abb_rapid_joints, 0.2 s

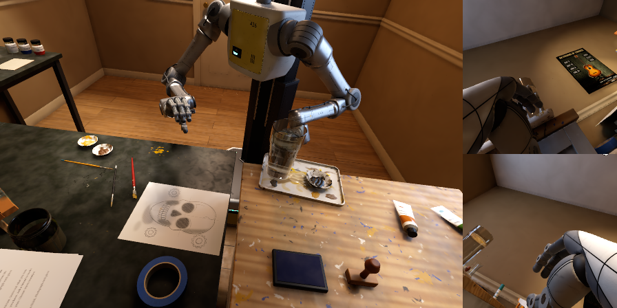R joints 34 19 -60 103 45 13 -6, 545 199 178, 30 92 -24, 8 23 97, 34, tips 14 26 134, 25 75 135, 6 76 136, -11 76 131. L joints -48 24 1 143 77 30 -60, 349 437 120, 90 32 -31, -29 -11 -95, 83, tips 11 -1 134, 25 -101 136, 7 -101 135, -11 -102 132. Torso joints 653. Camera 880 789 609, -53 -57 -63, -77 63 8
T_ROB_R: MoveAbsJ [34.5,18.7,-60.1,103.1,45.2,13.2,-6.1], vmax, fine, tool0;
T_ROB_R: g_MoveTo 33.7;
T_ROB_R: Set_thumb [14.5,25.6,134.0];
T_ROB_R: Set_index [25.4,75.3,135.0];
T_ROB_R: Set_middle [6.2,75.8,135.6];
T_ROB_R: Set_ring [-10.9,76.3,131.3];
T_ROB_L: MoveAbsJ [-48.3,23.7,0.7,142.9,77.2,29.7,-60.0], vmax, fine, tool0;
T_ROB_L: g_MoveTo 83.4;
T_ROB_L: Set_thumb [10.5,-1.2,133.8];
T_ROB_L: Set_index [25.4,-100.7,135.7];
T_ROB_L: Set_middle [6.9,-100.8,135.0];
T_ROB_L: Set_ring [-11.4,-101.5,131.6];
Set_torso [653.3];

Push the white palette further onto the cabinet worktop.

T_ROB_R: Set_thumb [14.2,25.8,134.0];
T_ROB_R: Set_middle [6.2,75.8,135.5];
T_ROB_L: MoveAbsJ [-48.3,24.4,1.4,143.2,79.7,27.3,-60.9], vmax, fine, tool0;
T_ROB_L: g_MoveTo 83.7;
T_ROB_L: Set_thumb [10.3,-0.8,133.7];
T_ROB_L: Set_index [25.3,-100.9,135.7];
T_ROB_L: Set_middle [6.9,-101.0,135.0];
T_ROB_L: Set_ring [-11.4,-101.7,131.5];
